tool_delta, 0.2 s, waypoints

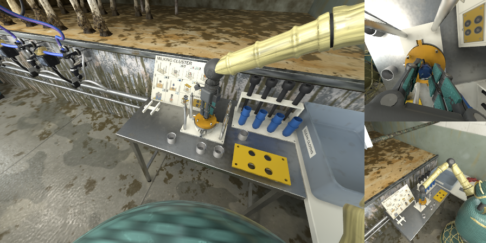R 130 489 551, -1 100 0, 76 1 65, 29. Camera 623, 0 71 70, 100 0 0

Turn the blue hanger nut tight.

R500500500499500552492
